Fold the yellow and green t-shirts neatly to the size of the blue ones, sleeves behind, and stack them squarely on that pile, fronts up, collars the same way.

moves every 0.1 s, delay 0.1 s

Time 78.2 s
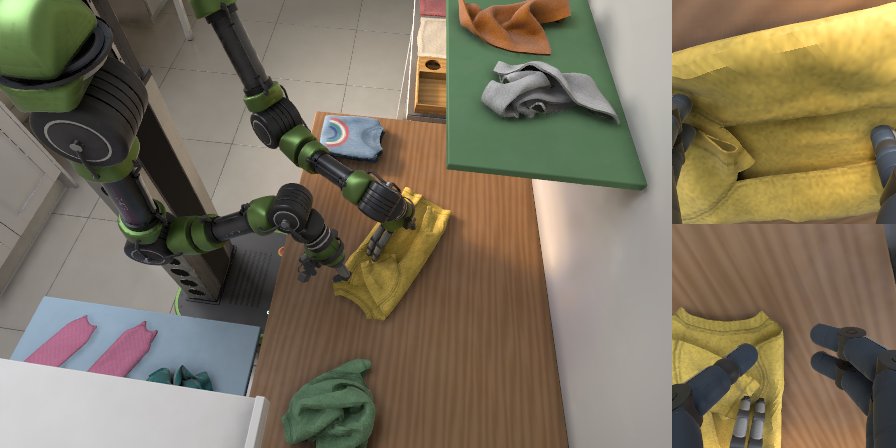C560 R493715343500600500413500549039t500472646i512528647m488527647e398693355 L538737377502600493579503561126t500575645i512426646m488426646e462682431

L498502503499505501500
L498503504499507500500
L497502505499509500500
L497502505500511500500
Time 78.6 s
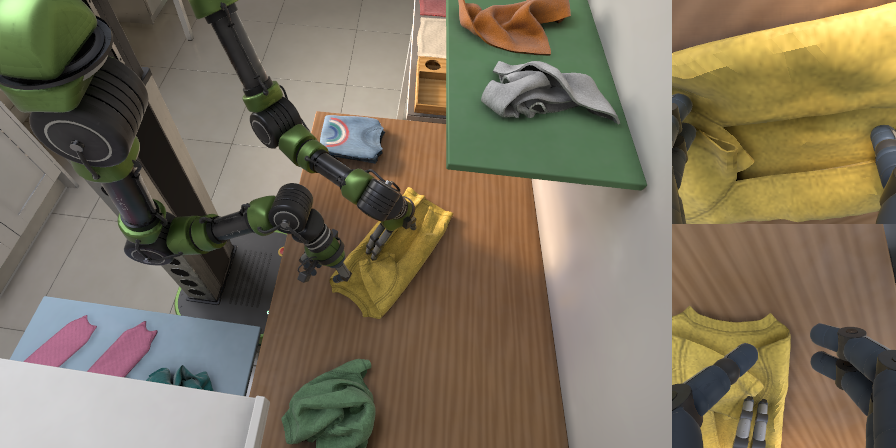C560 R493715343500600500413500549039t500472646i512528647m488527647e398693355 L538737377502600493582503557126t500575645i512426646m488426647e461683432

L496502506500514501500
L496502507500515501500
L496503507500516501500
L496503507500516500500
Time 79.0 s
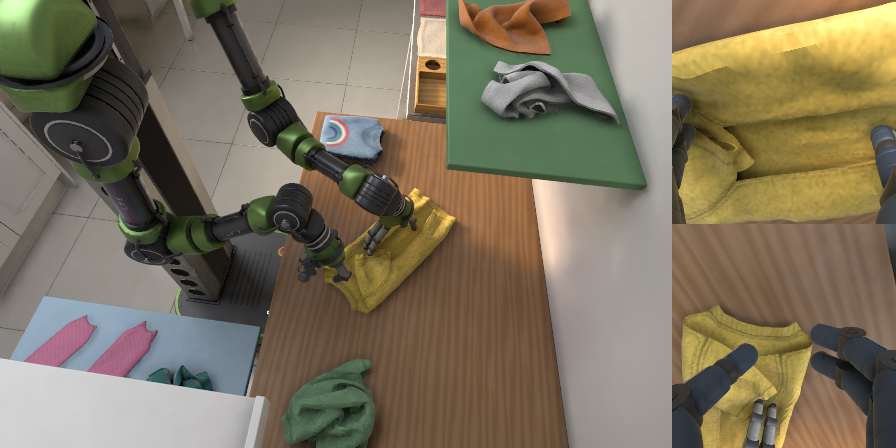C560 R493715343500600500413500549039t500472646i512528647m488527647e398693355 L537737379501600492589503545126t500575645i512426646m488426647e459685435

L496502507500517500500i500501501
L496502507500517500500
L496502507500517500500i500501501
L496503507500517500500
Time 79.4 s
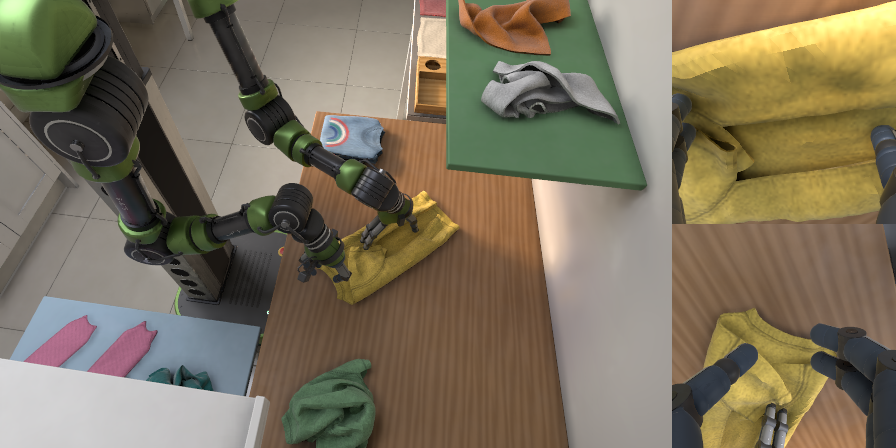C560 R493715343500600500413500549039t500472646i512528647m488527647e398693355 L536737381500600493596502528126t500575645i512426647m488426647e457686438

L495503507500516500500
L495503507500517500500m500501501
L495502507500517500500t500498501
L496503507500517500500
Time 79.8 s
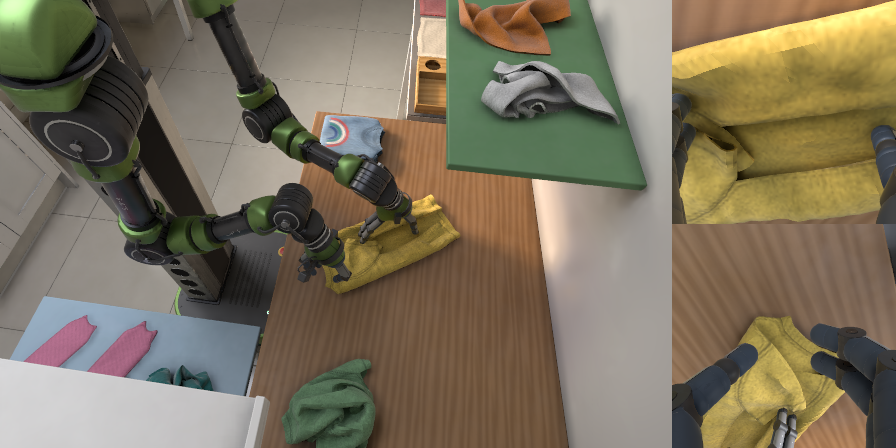C560 R493715343500600500413500549039t500472646i512528647m488527647e398693355 L535737382499600493599502511126t500575645i512426647m488426647e454688441

L496503507500517500500i500502500m500501500
L496503507500517500500
L495503507500516500500m500501500
L495502507500516500500
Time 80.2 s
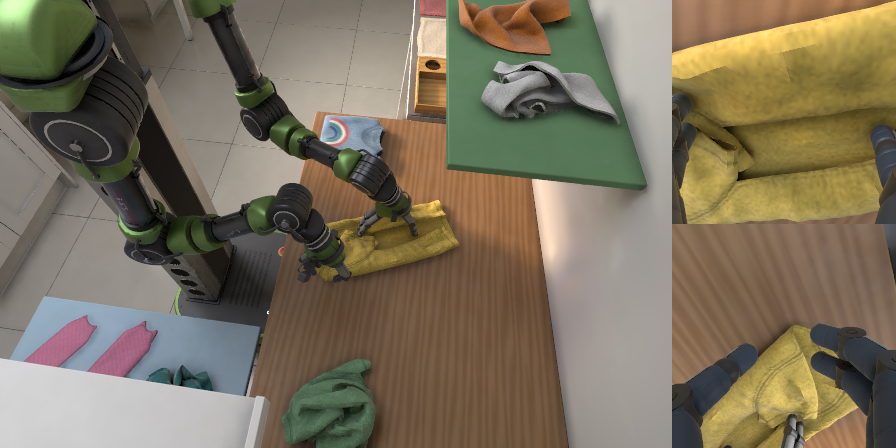C560 R493715343500600500413500549039t500472646i512528647m488527647e398693355 L534737384497600493600502493126t500575645i512426646m488426647e453689444

L495503507500516500500
L496503507500517500500
L496503507500517500500t500497501i500501501
L496503507500516500500
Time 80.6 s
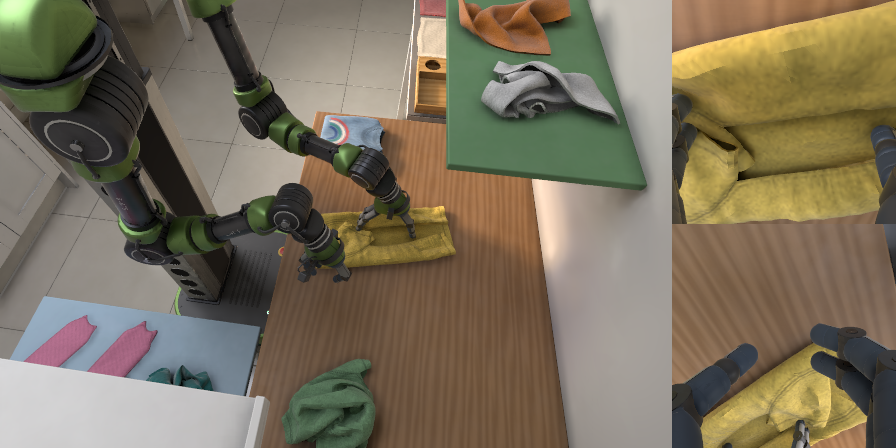C560 R493715343500600500413500549039t500472646i512528647m488527647e398693355 L534737386496600493597502476126t500575645i512426646m488427647e451690446

L496503507500514500500
L496503506500513500500
L496503506501511500500
L496502505501509500500
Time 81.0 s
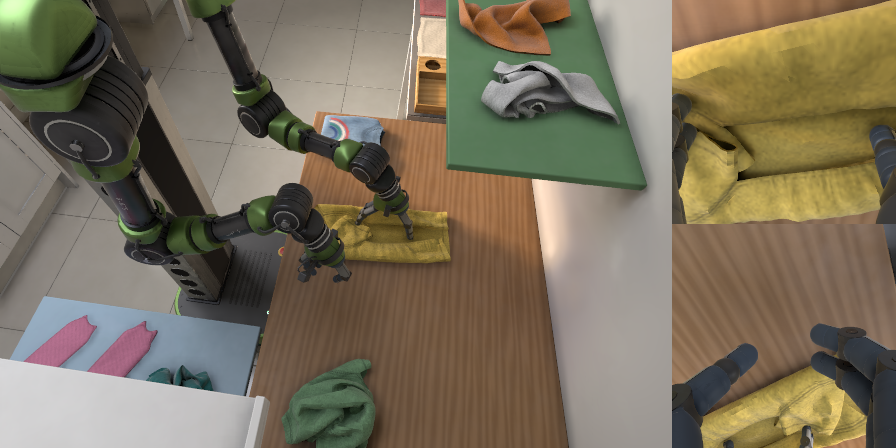C560 R493715343500600500413500549039t500472646i512528647m488527647e398693355 L533737387495600494593502462126t500574646i512426647m488426647e450691448

Li500502501
L497503503500504500500t500499501
hold
hold
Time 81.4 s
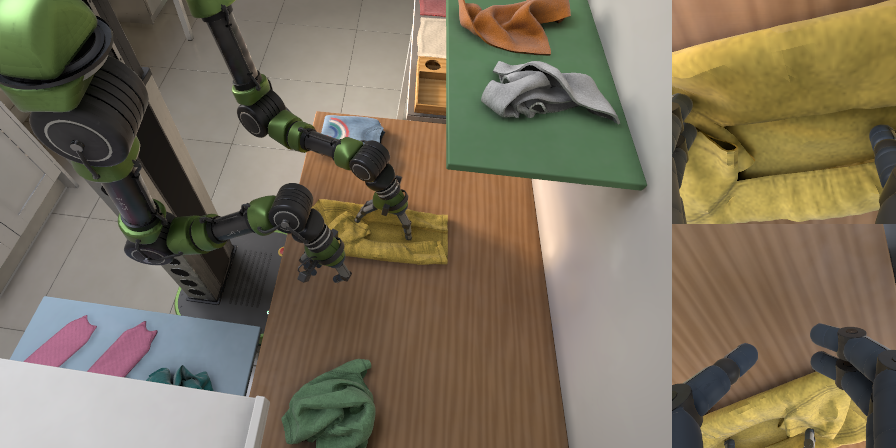C560 R493715343500600500413500549039t500472646i512528647m488527647e398693355 L532737388495600495590502457126t500575646i512426647m488426647e450691449

hold
Lm500500499
hold
Li500502500
hold
Li500501500m500500501
hold
L499502501m500500501
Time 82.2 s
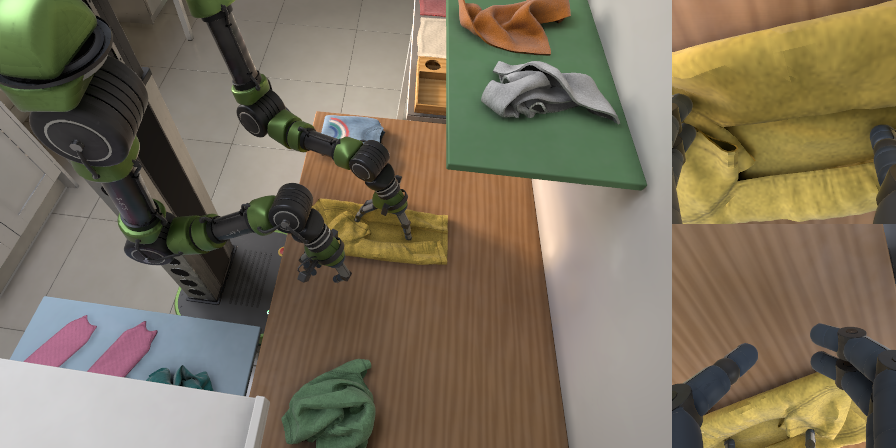C560 R493715343500600500413500549039t500472646i512528647m488527647e398693355 L532737388496600494590502456126t500575646i512426646m488426646e449691449

R500500501 L499501501500500500500t500499500
R502500500 L498500501
R504500500 L498498502500499500500t500499500
R506500500501499499500 L498494502500498499500t500499500m500501500
R508500500 L499491501499497499500
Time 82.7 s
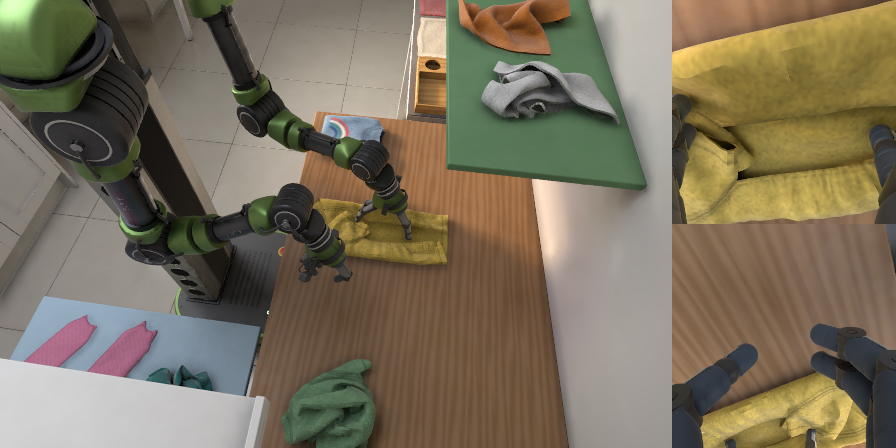C560 R494716343500600500413500549039t500472646i512528647m488527647e399693355 L532737388495600494590502457126t500574646i512426646m488426647e449691449

R511501500502499499500 L499487501499496499500t500498501i500502501m500502501
R514501501502498499500 L499484501499495499500t500495502i500505502m500504502
R517502501502498499500 L499483501499495499500t500491503i500508502m500507502
R519502502502497499500 L499482500498494499500t500500499i500501500m500500499
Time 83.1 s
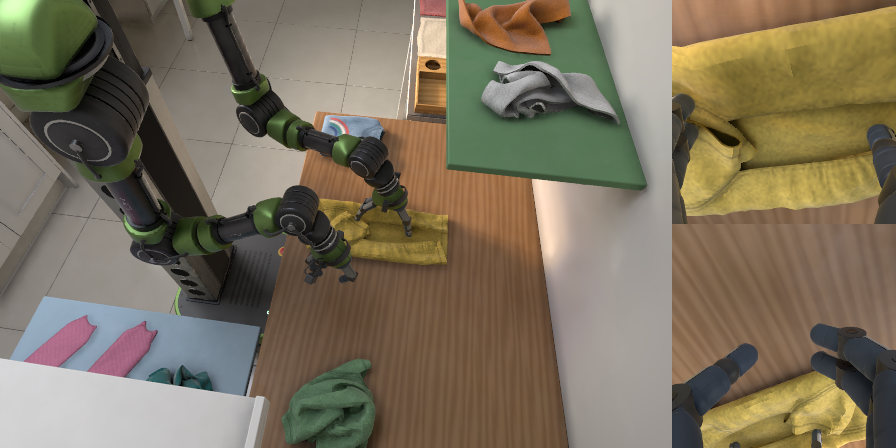C560 R498716343501600502412500548039t500472646i512528647m488527647e402693355 L532734389497600494592501460126t500572647i512429647m488428648e449691449

R521502502502497499500 L499485500499494499500t500496501i500503501m500503501
R523503503503497499500 L499488500499494499500t500503499i500497499m500497499
R524503504502497500500 L500493501499494500500t500495501i500504501m500504501
R525503504502497500500 L503496501500494500500t500502498i500499498m500499498
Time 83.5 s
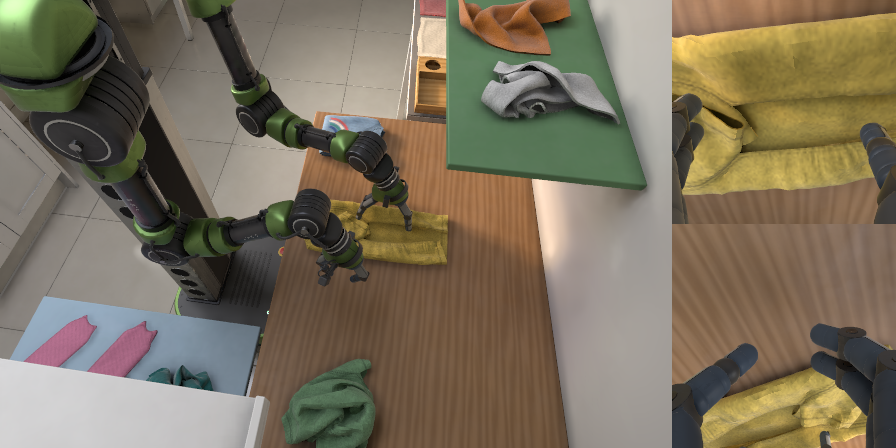C560 R504717344502600504411499545039t500472646i512528647m488527647e408694354 L532729388498600492594499466119t500568648i512432648m488431648e448691449

R526503505502497500500 L506498502500494501500t500495498i500506498m500507498
R526504505502497500500 L508499503500494501500t500499500i500501500m500501500
R527504506503497500500 L511499504500494502500t500501499i500500499m500500499
R527504507502497500500 L514500505500494502500t500498499i500503499m500503499
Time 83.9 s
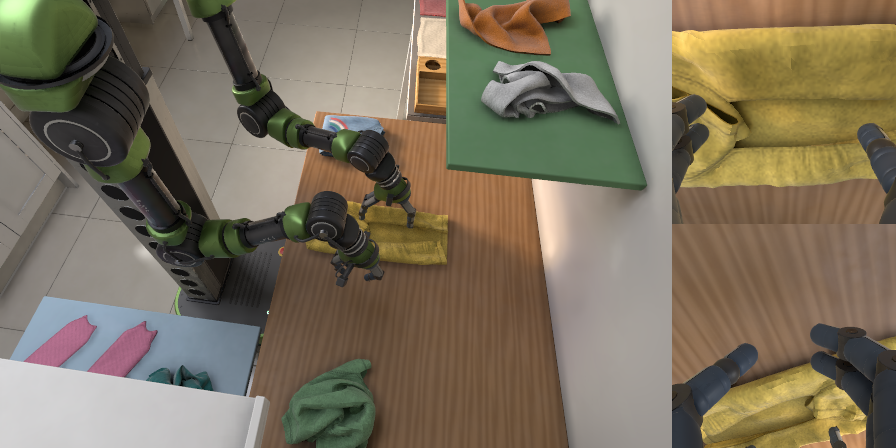C560 R513718345501600507409498542039t500472646i512528647m488527647e416694354 L534728389498600492596500473112t500565646i512436647m488436647e450691448

R529504508502496500500 L517499506500494502500t500491499i500510499m500510499
R531504510502496500500 L520500506500494503500t500490499i500510499m500510499
R534504512502496501500 L522500506499494503500t500489500i500510500m500511500
R536505514502495501500 L524499506499494503500t500495501i500505501m500505501
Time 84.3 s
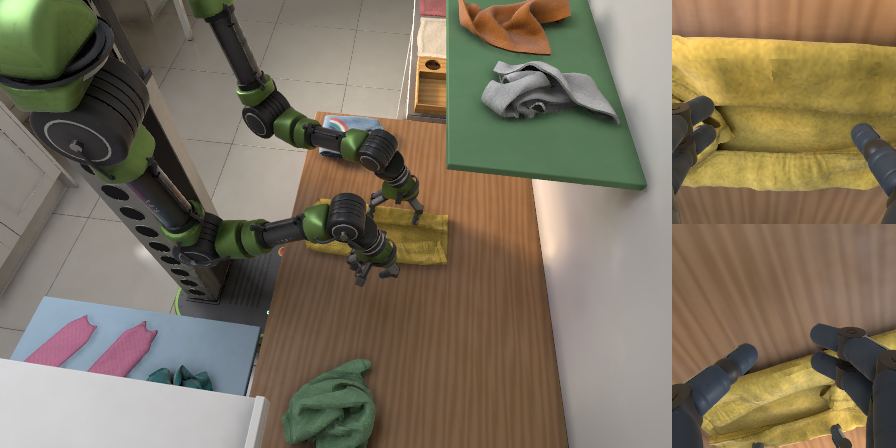C560 R522720347500600509408497538039t500472646i512528647m488527647e425693353 L539728390496600491598502479098t500558646i512443646m488443646e454689447

R537505516502495502500 L524499507499494503500t500488501i500511501m500511501
R538505517502495502500 L525499507500495503500t500496500i500505500m500505500
R539505518502495502500 L526499507500495503500t500496499m500503499
R539505519502495502500 L526500507500495503500t500494499i500505500m500505500
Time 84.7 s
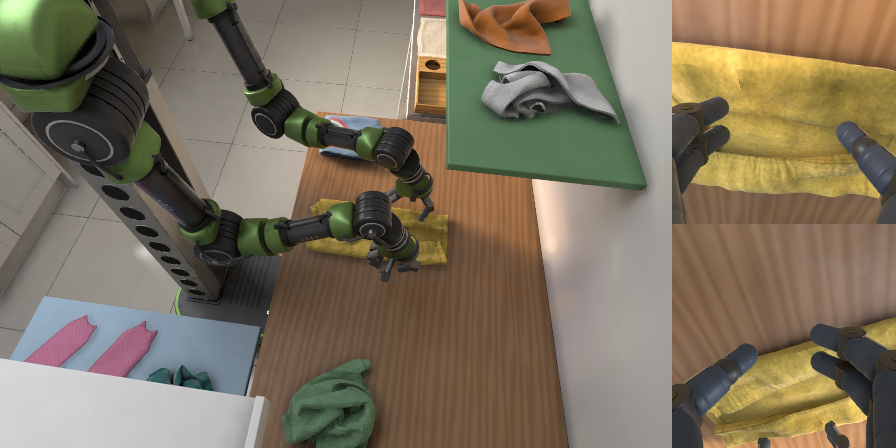C560 R534722352497599511406494533039t500472646i512528647m488527647e437691353 L547728392493599490599506485078t500548646i512453647m488453647e461687444

R539506519502496502500 L526499507500495503500t500499500i500503500m500503500
R538506518502496501500 L526499506499496502500t500495500i500505500m500505500
R536506517502496501500 L525499505499497502500t500495500i500510500m500510500
R534506516501496501500 L524500504499497502500t500497500i500501500m500501500
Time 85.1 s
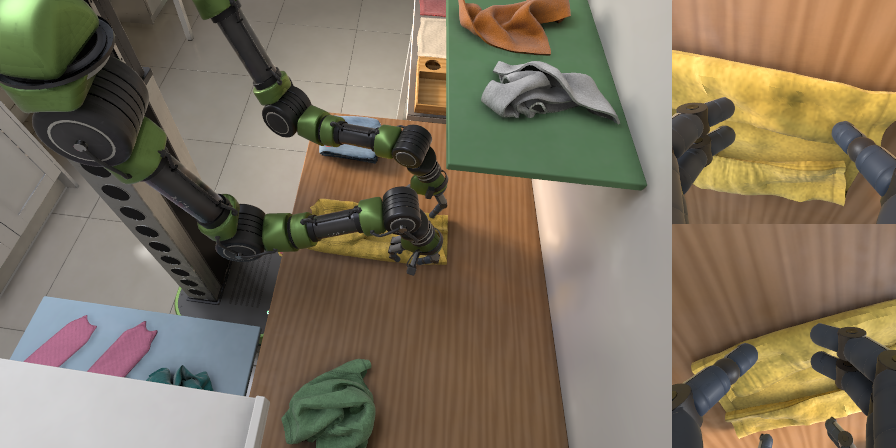C560 R547724358494599513405490528039t500472646i512528647m488527647e449687354 L555728394490599490599510491071t500545646i512457647m488456647e468683442

R532507514501497501500 L522499503t500492499i500506499m500506499
R529508512 L520499503500498501500t500497500i500503500m500503500
R525508510 L519500502t500490500i500510500m500510500
R521508508500499500500 L517501501t500494500i500505500m500505500
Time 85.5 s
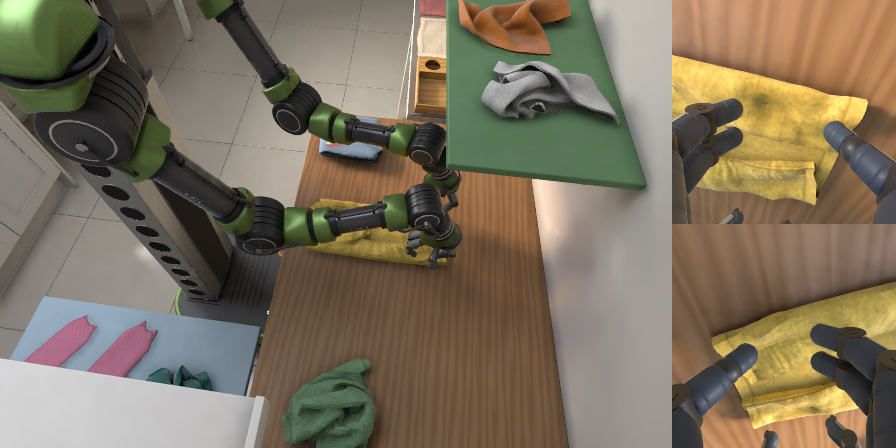C560 R558726362492599514404488525039t500472646i512528647m488527647e460682356 L563729395488599489599512493058t500538645i512463646m488463646e475679441

R519509506 L515503500t500497500m500502500
R516510505 L513506499t500496499i500503499m500503499
R515511504 L512509499t500488497i500510498m500510498
R512511503 L511511499t500498500i500502500m500502500
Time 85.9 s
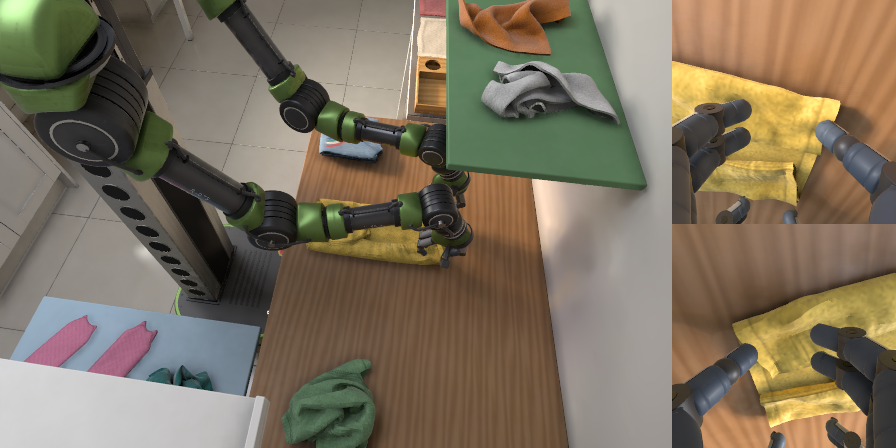C560 R564730364491599514404488524039t500472646i512528647m488527647e466678357 L568730395487599489599512494047t500532645i512469646m488468646e479676440

R510510502 L509511499t500494499i500505500m500505500
R507509501 L508511499t500504501i500498501m500499501
R505507501 L506509499
R504506500 L505508499
